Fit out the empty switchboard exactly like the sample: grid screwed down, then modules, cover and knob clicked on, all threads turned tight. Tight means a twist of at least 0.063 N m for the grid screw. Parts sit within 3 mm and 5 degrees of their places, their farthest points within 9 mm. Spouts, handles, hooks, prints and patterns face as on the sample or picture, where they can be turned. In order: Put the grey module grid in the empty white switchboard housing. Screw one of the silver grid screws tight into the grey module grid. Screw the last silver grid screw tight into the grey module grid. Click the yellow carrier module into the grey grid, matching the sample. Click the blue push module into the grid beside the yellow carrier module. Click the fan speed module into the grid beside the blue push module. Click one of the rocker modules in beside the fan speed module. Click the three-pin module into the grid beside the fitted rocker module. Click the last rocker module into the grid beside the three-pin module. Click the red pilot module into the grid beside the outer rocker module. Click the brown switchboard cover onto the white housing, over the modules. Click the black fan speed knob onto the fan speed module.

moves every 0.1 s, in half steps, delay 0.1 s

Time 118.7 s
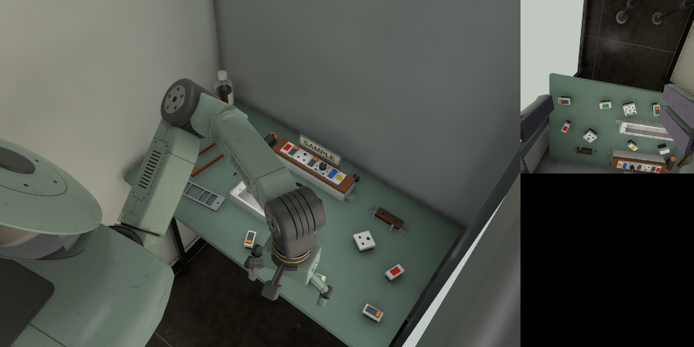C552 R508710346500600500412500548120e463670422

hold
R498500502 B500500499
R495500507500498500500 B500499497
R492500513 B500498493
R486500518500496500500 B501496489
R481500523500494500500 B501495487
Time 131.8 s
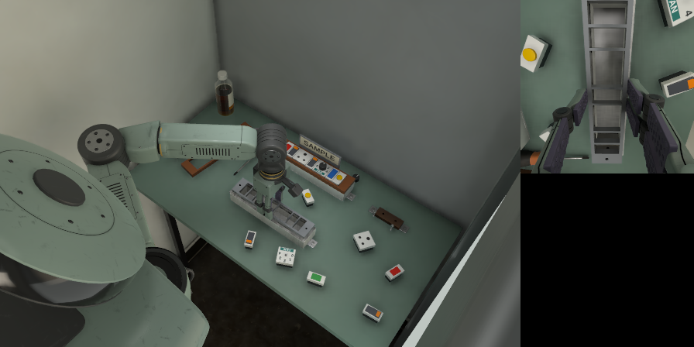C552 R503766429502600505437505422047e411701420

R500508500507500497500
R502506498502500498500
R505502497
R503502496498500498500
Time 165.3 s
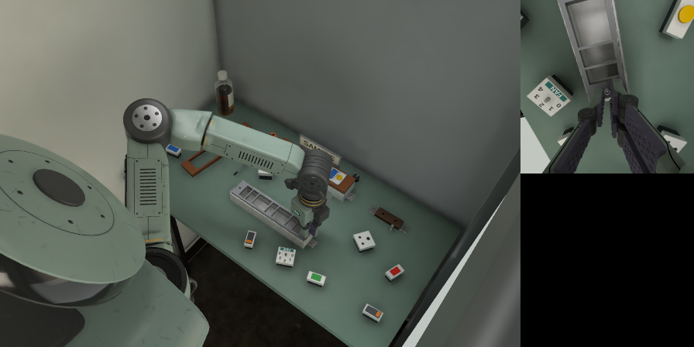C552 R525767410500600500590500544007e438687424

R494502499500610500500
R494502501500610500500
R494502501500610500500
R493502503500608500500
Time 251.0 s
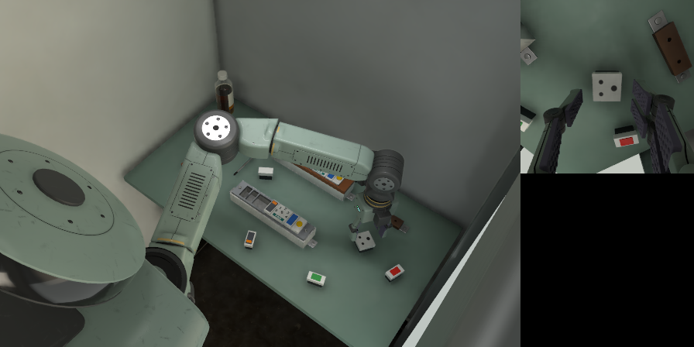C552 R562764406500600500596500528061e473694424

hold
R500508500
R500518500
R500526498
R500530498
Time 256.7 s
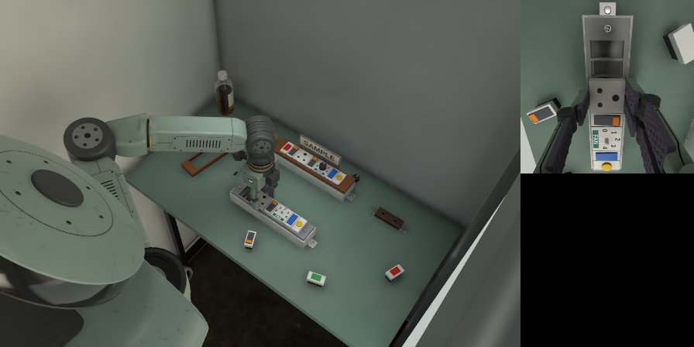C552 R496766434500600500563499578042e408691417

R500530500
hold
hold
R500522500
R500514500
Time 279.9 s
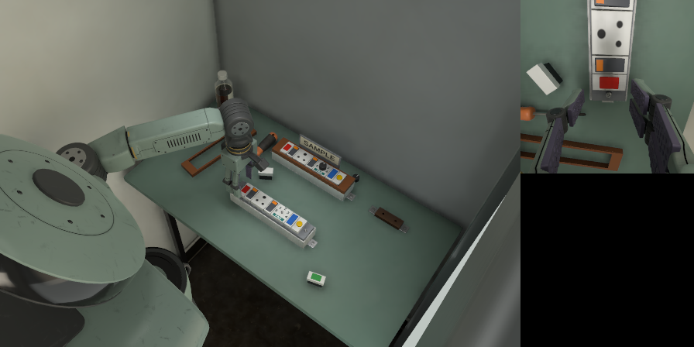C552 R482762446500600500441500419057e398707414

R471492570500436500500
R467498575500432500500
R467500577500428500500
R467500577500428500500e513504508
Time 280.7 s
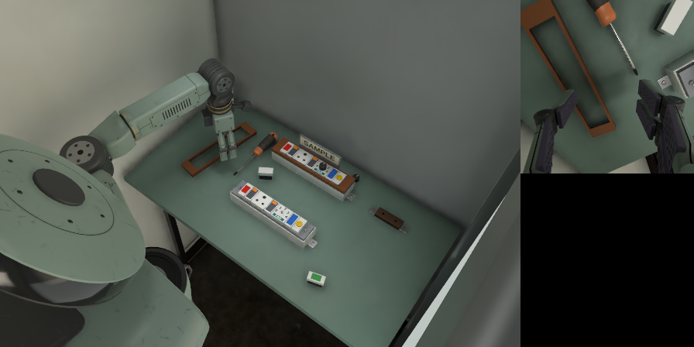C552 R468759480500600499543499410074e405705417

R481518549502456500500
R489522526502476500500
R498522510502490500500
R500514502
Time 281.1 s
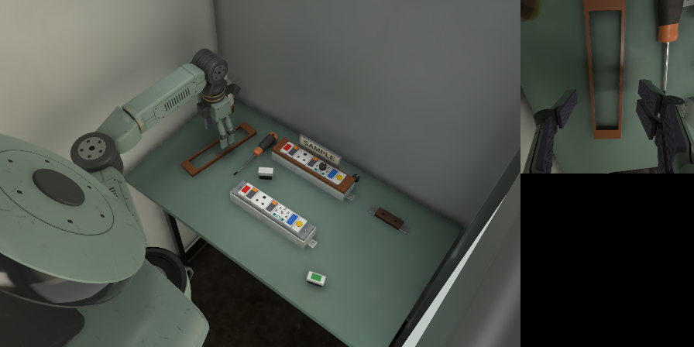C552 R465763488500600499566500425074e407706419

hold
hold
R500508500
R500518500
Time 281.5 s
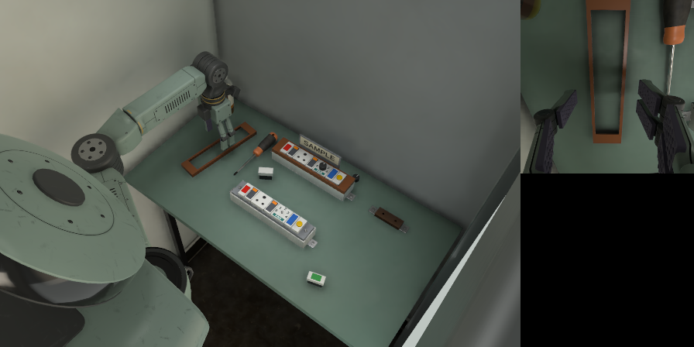C552 R465765489500600500566500425074e407707419

R500528500
R500534500
R500536500
R500532500
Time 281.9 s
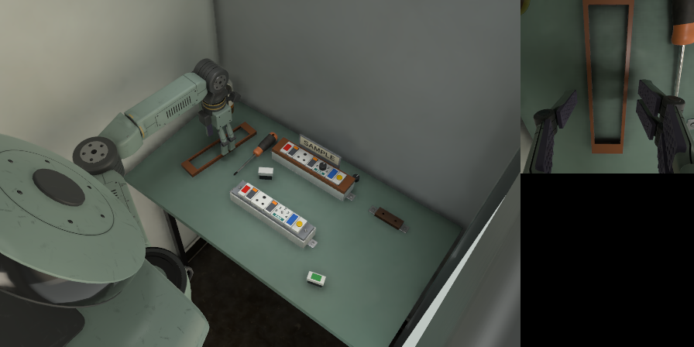C552 R465771489500600500566500425074e407709419

R500526500
R500518500
R500510500
hold
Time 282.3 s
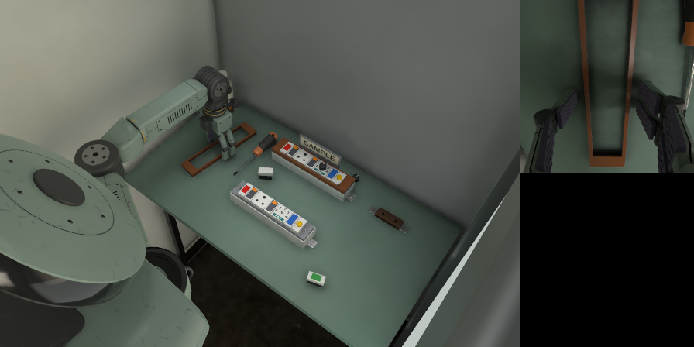C552 R465776489500600500566500425074e407712419

hold
R500500500500500500469
hold
hold
hold
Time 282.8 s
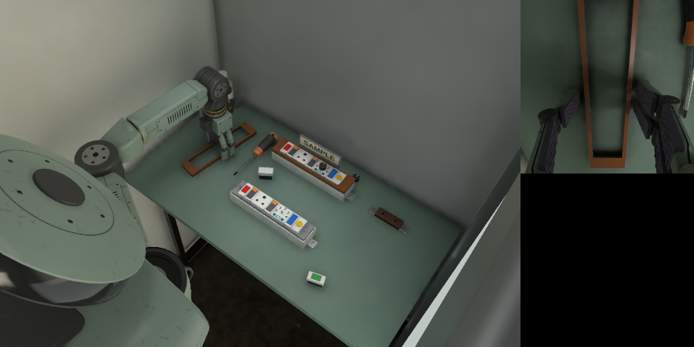C552 R465776489500600500566500425061e407712419

hold
hold
hold
hold
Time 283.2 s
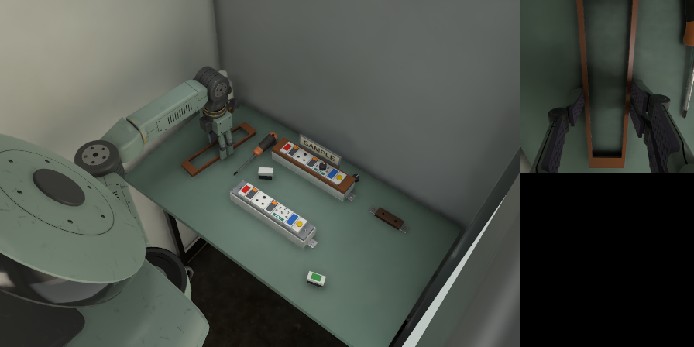C552 R465776489500600500566500425055e407712419

hold
hold
R500490500
R500478500
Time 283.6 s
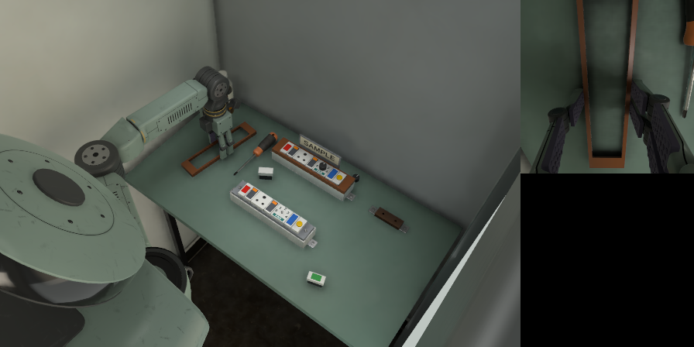C552 R465776488500600500566500425055e407712419

R500458498
R503442494500504500500
R512436480500514500500
R525444462500526500500
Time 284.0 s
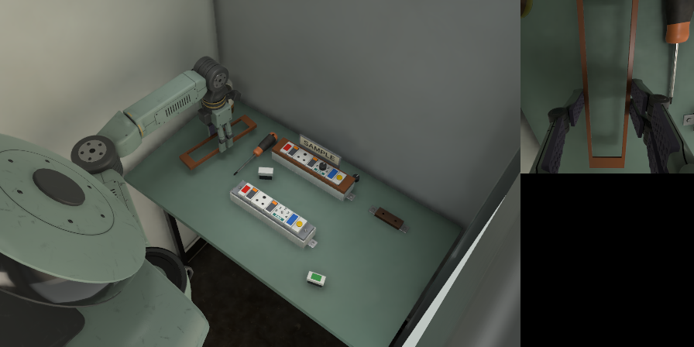C552 R465766488500600500564500423055e407708419

R540462438500542500500
R552480420498554500500
R558490407498562500500
R561492406498564500500e498506500
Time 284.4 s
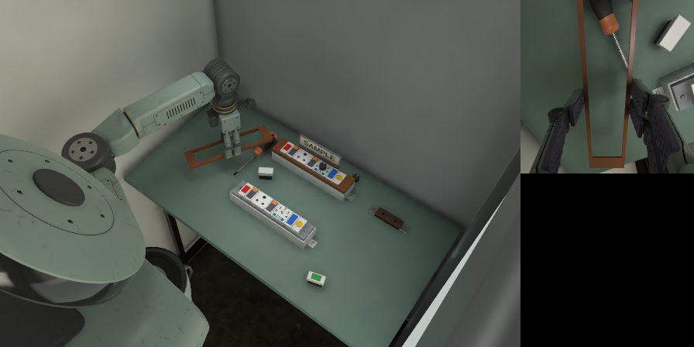C552 R476758470500600501529501404055e403703416

R563492404498566500500
R563494402498566502500
R563494402498566500500
R563494402498566500500
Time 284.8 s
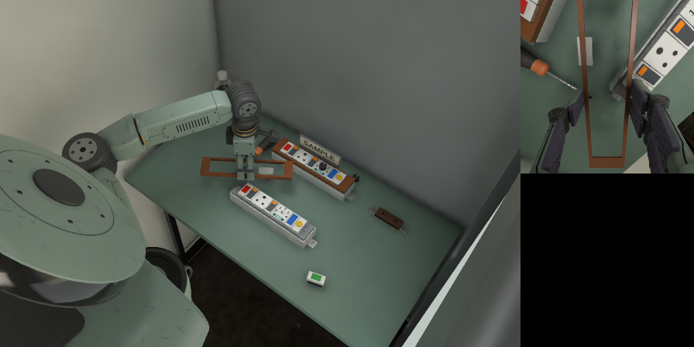C552 R490757449500600501479501402055e405703418

R557494411498560500500
R552494420498554500500
R540504440498540500500
R528516459498528500500
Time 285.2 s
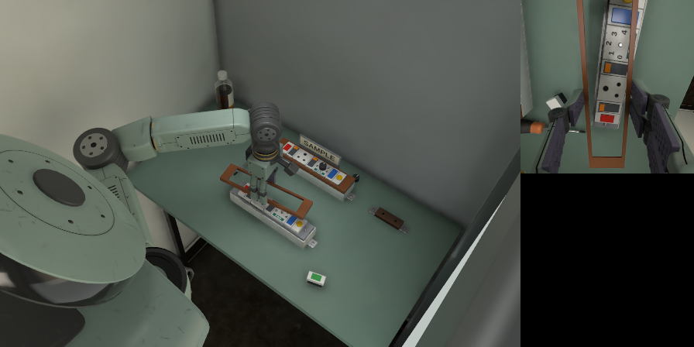C552 R500756433500600500445500416055e410703420

R515522476498516500500
R506520491
R500512498
R500504500
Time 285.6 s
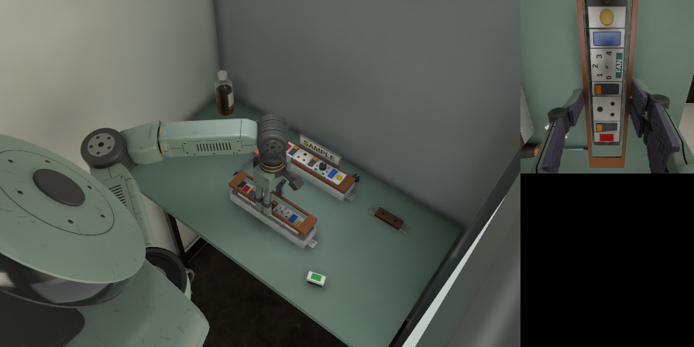C552 R503760429500600500437500422055e413705421

hold
hold
R498510498504500499500
R499518496509500498500
R499520496509500496500
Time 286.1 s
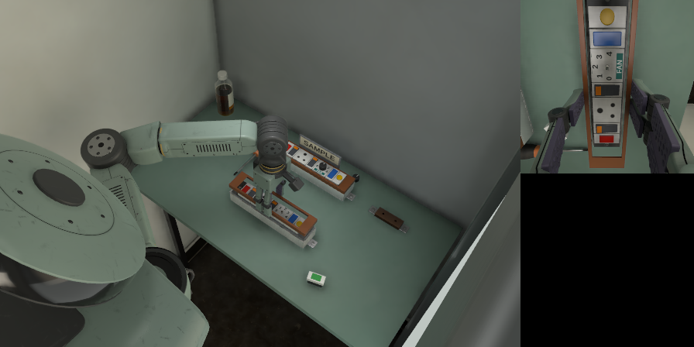C552 R502762428500600502437502422055e412706421

R501518496509500496500
R501516496507500495500
R498510498
R496504501
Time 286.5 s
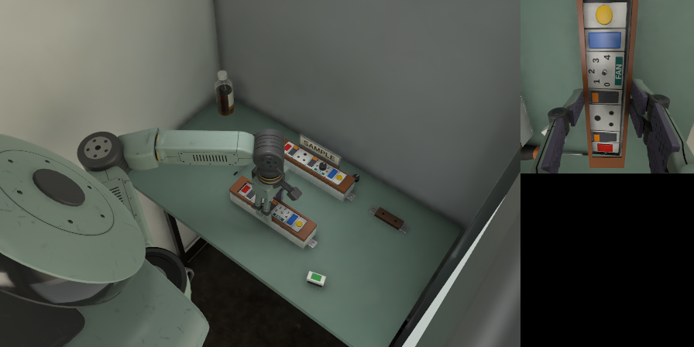C552 R503765427503600507437508422055e410707420

R495502503500500498500
R497504504
R500504502498500498500
R504502503496500499500
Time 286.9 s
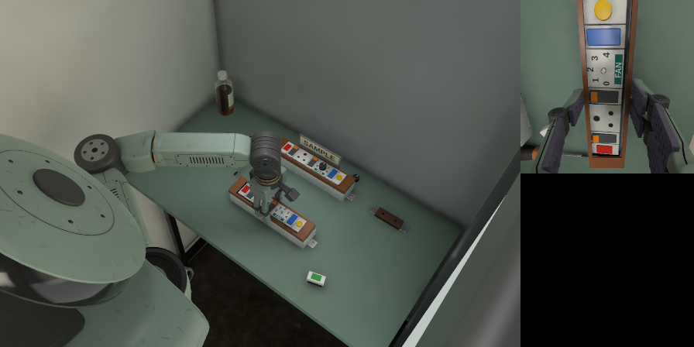C552 R502766428505600508437509423055e408709420

R505500505498500502500
R506502503493500505500
R504504503488500510500
R502506500
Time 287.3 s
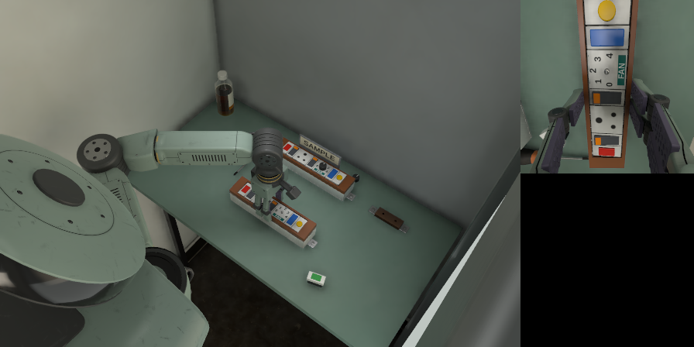C552 R503766429502600502437503422055e412708421

R500506500
R498508500
R498514500
R500520500
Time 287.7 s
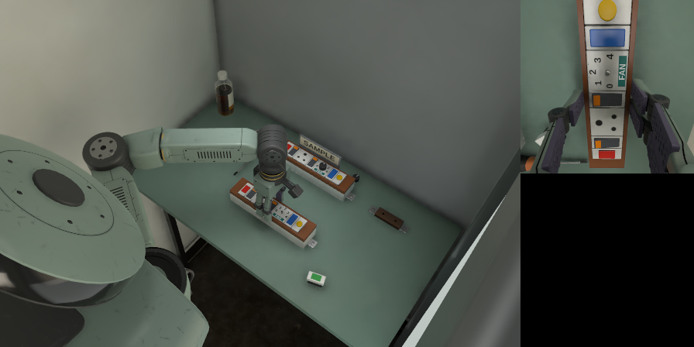C552 R503767429500600500437500422055e413709422

R500524500
R500528500
R500530500
R500532500
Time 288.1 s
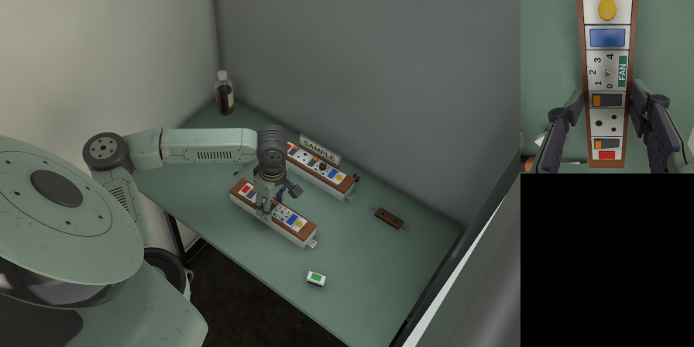C552 R503768429500600500437500422055e413709422

hold
hold
R500524500
R500516500
R500506500
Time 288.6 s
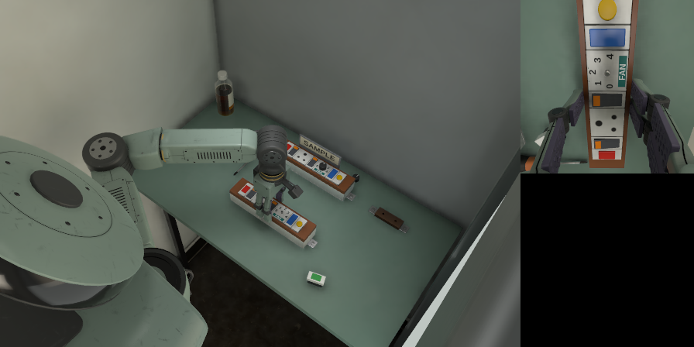C552 R503768429500600501437501422055e413709422

R500500498
R500498498
hold
hold
R500498500498500500516
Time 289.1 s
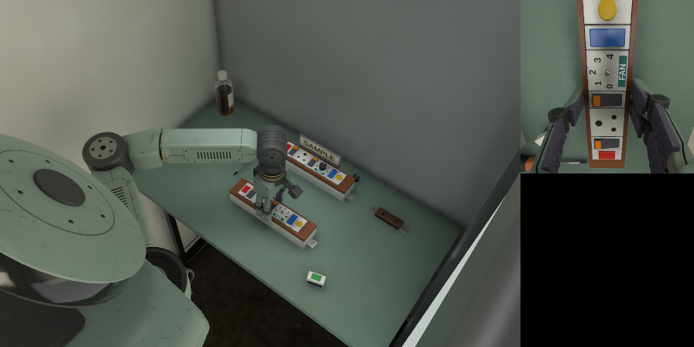C552 R503768429500600501437501422055e412708421

hold
hold
R500500500500500502500
hold
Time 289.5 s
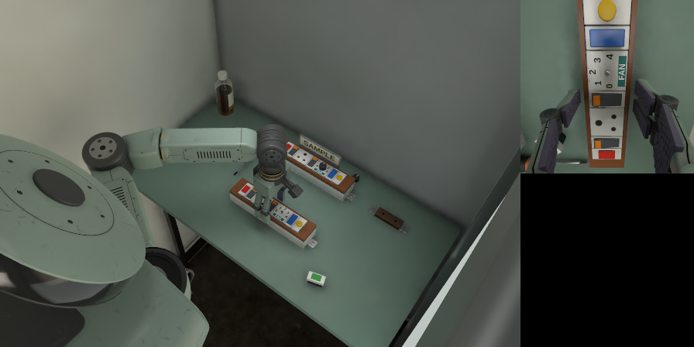C552 R503767429500600500437500422071e413708422

R500500500500500500500
hold
hold
R500492500
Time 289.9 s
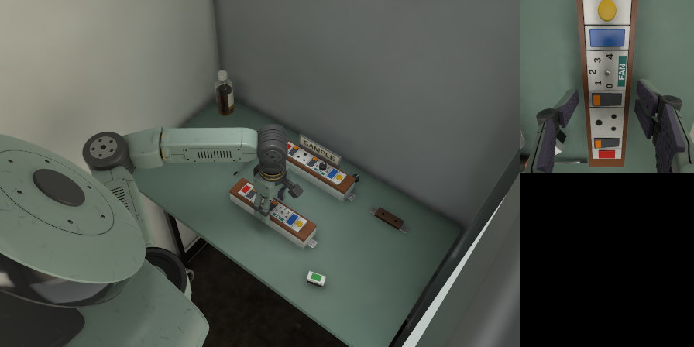C552 R503767429500600500437500422071e413708422

R502480500500502500500
R512466502500512500500e515488505
R527460507502524502460e530488512
R549472511502542502460
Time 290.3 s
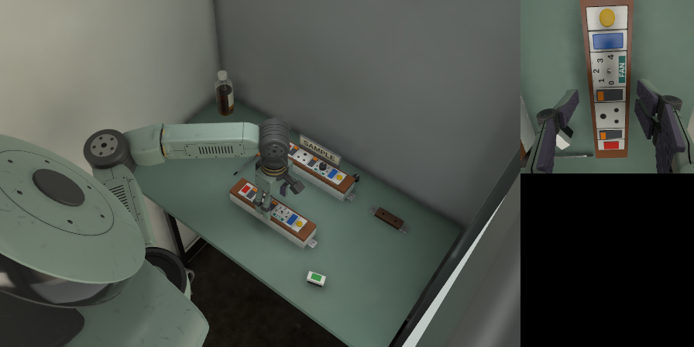C552 R506761429500600500430500428070e416706423

R568486517504558503460
R578496519504566503463
R578502519504566501500
R578502519506566501500
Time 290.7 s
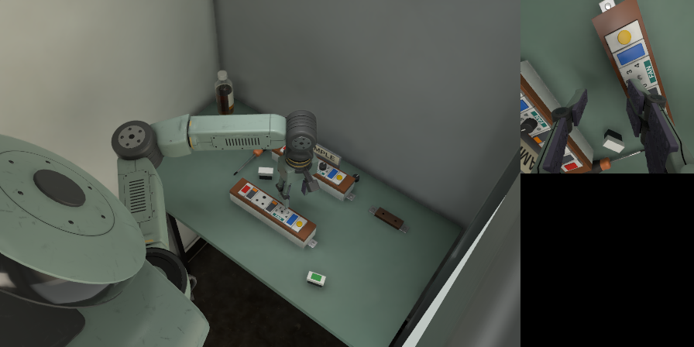C552 R522759433499600503405500468041e432705427

R580500519506568499500
R578500519504568499500
R580500519504570499500
R580502519507568497500
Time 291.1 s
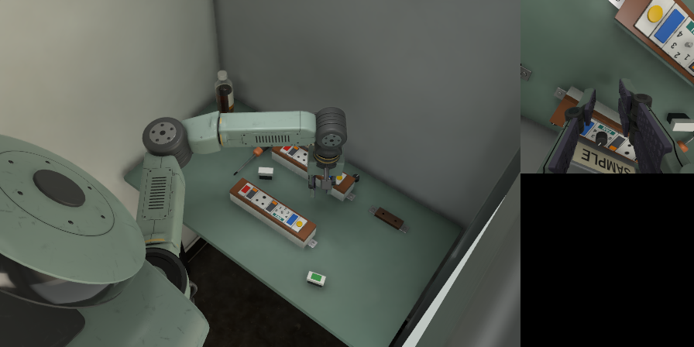C552 R539759437501600506402500520029e449705429

R579502521507566497500
R570502527505558497500
R563502534503548496500
R547502541502532498500
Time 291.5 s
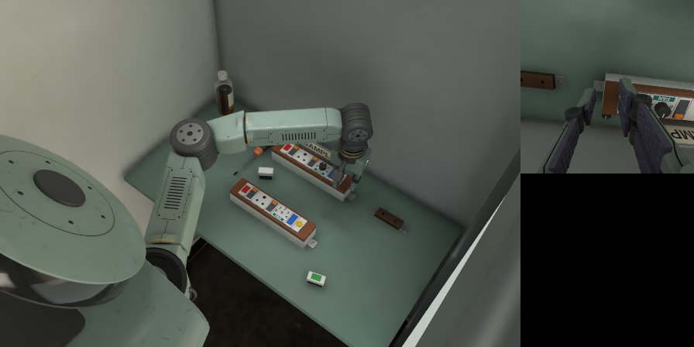C552 R555759443506600507420500560029e462706428

R535502549502518498500
R526504556
R520506555
R516512546
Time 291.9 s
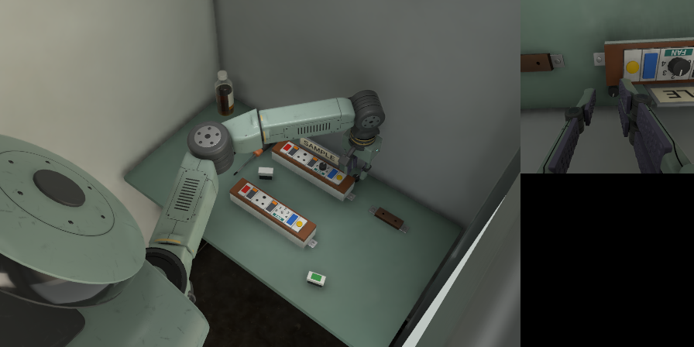C552 R561760453507600507425500567029e469706427

R510520532
R505524519
R503522507
hold
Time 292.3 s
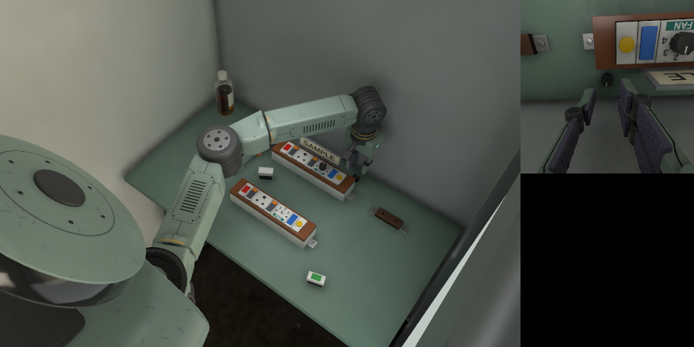C552 R563765459507599508425500566029e473709426

R500504500
hold
R498500500500502500500
hold
R500500500500500500500
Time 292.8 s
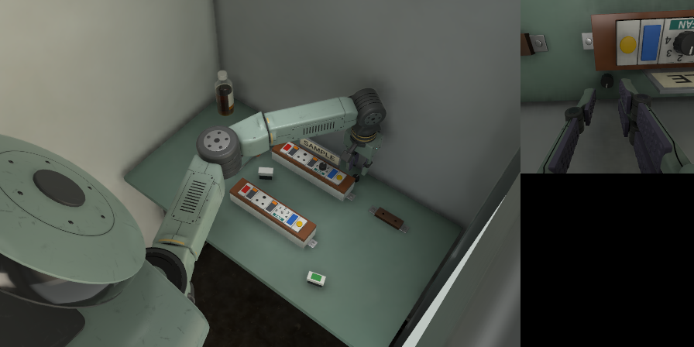C552 R563765459507599508426500567029e473709426

hold
R500508500
R500516500
R500526500
R500532500
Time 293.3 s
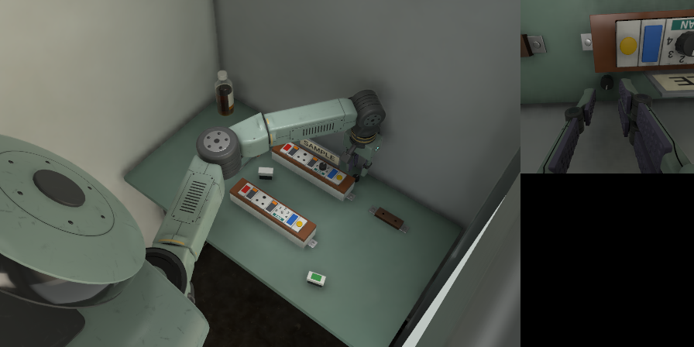C552 R563767459507599508426500567029e473710426

R500534500
R500530500
R500524500
R500516500
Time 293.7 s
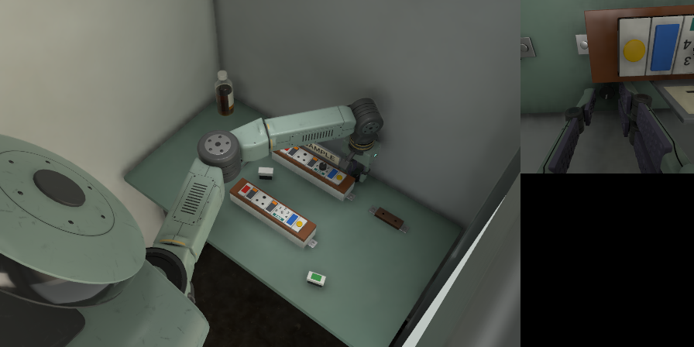C552 R563774459507599508426500567029e473714426

R500510500
hold
R500500500
R500498500500500500480
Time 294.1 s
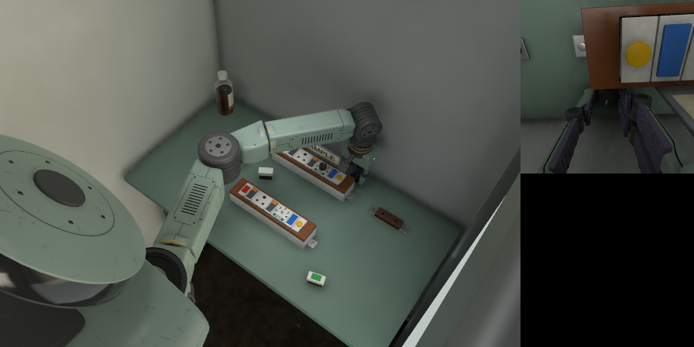C552 R563776459507599508426500567029e473714426

hold
R500500500
hold
hold
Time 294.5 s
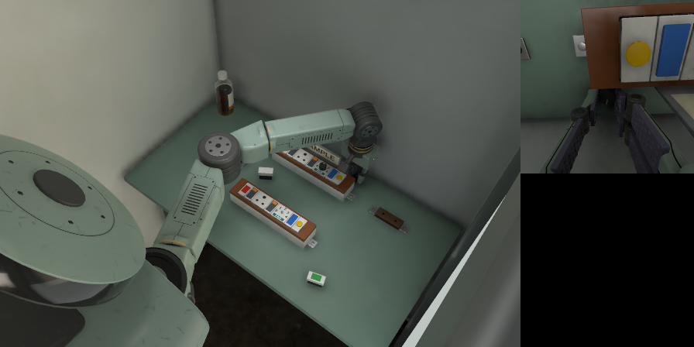C552 R563776459507599508426500567019e473714426

hold
hold
hold
hold
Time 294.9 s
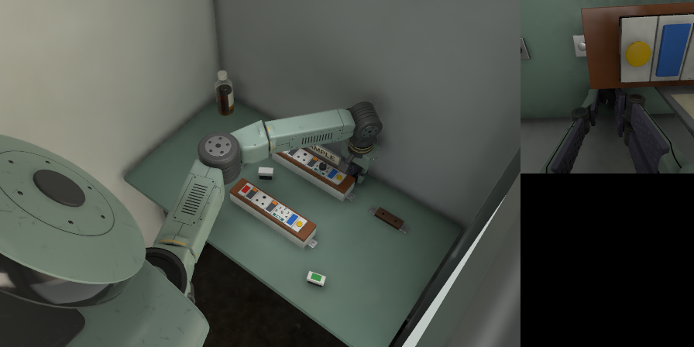C552 R563776459507599508426500567018e473714426

hold
R500492500
R500480500
R500460500
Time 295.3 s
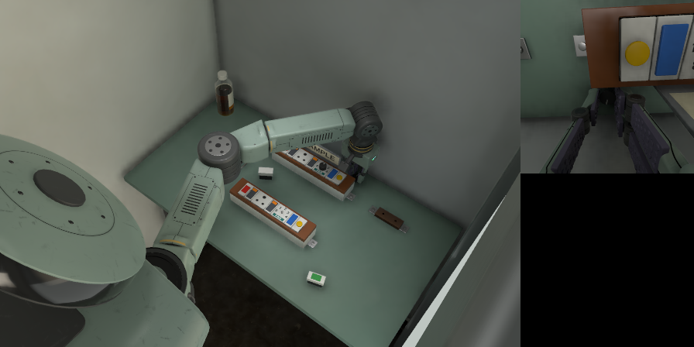C552 R563774459507599508426500567018e473713426

R500446500
R500440500
R500444498
R494452489
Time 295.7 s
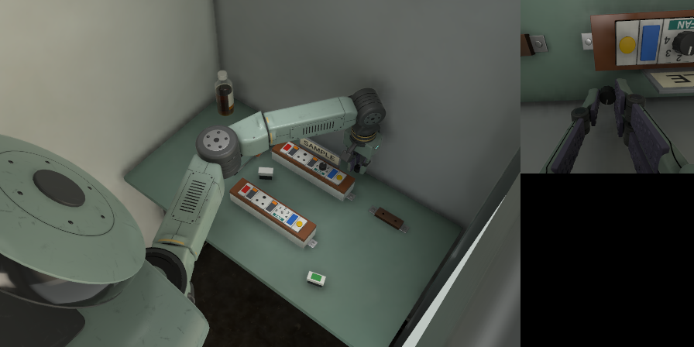C552 R563763459507599508425500567018e473709426

R487462473
R474478454e462496509
R463494436
R448502431498496500500
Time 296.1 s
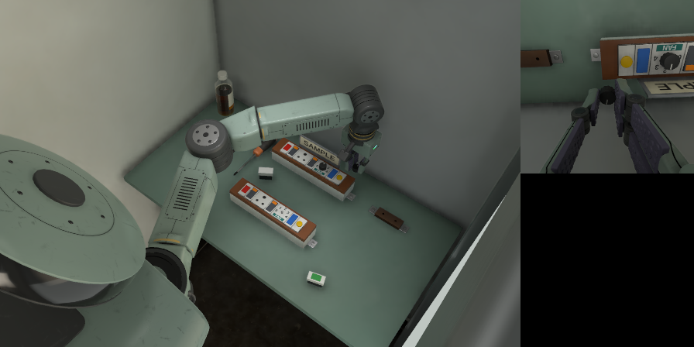C552 R558756449507599509425500567018e465705427

R429502432498494502500
R411500443498490502500
R402502449498488502500
R397502454498486502500
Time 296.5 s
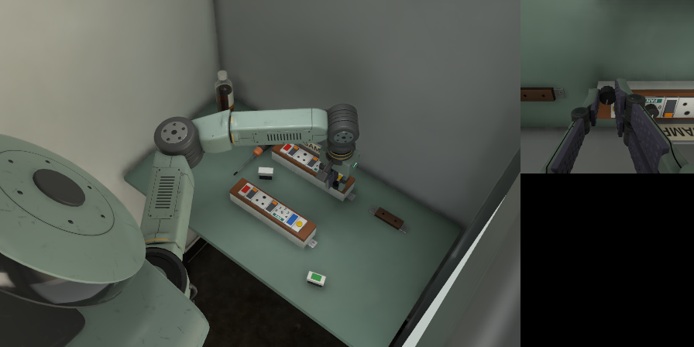C552 R540756436507599509421500561018e446705429

R395502454498486502500
R398500456498486502500
R406500460498486502500
R421502467498490502500e426506480
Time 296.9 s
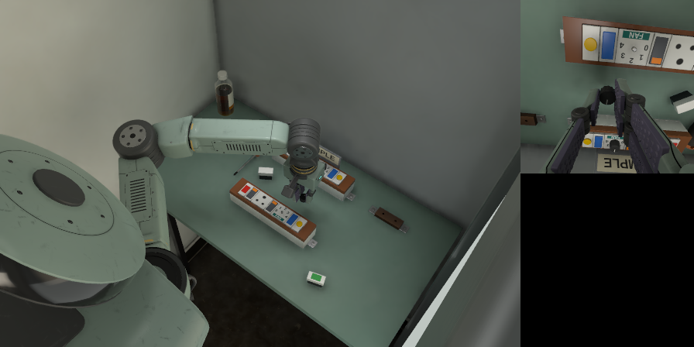C552 R518756427506599510415500553018e425704425

R440504474498492502500e444512483
R465510483
R483514493
hold
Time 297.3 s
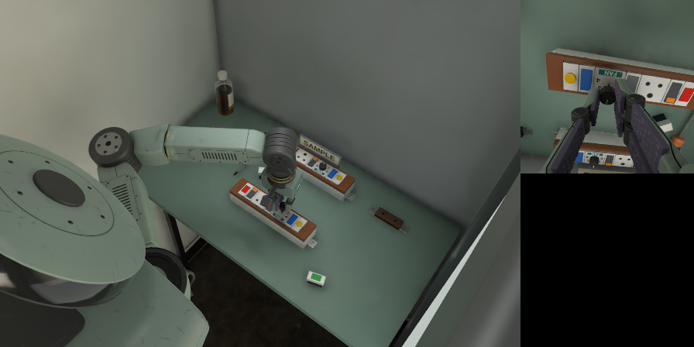C552 R509758423505599509413500550018e416706423

hold
hold
R500508500500498500500
R502514500
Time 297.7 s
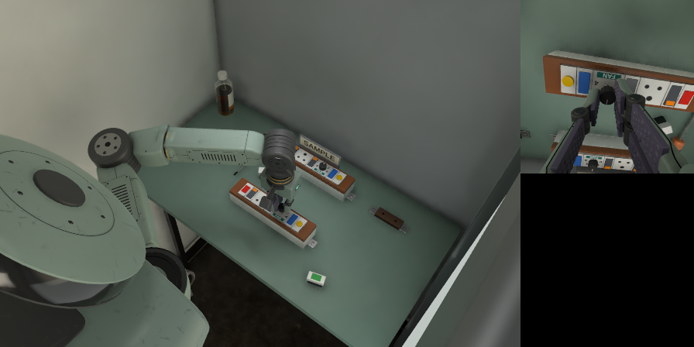C552 R509759423505599509413500550018e416707423

R502516500
R500516500
R500516500
R500522502
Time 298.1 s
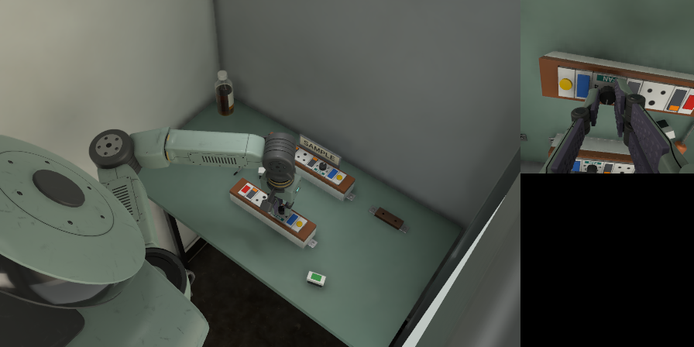C552 R509762423505599509413500549018e416708423

R500516502
R500518502
R500524502
R500528502
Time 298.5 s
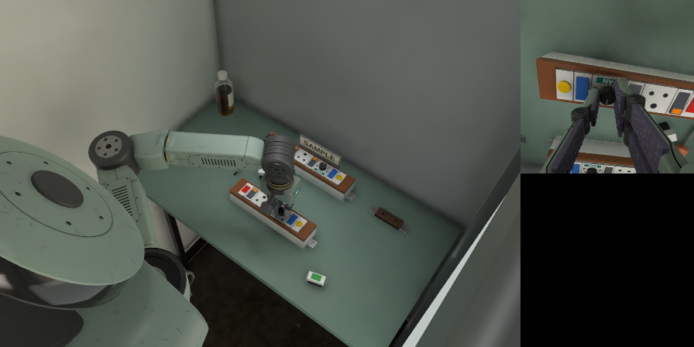C552 R509763423506599509413500549018e416709423

hold
hold
hold
R500520502
R500516502
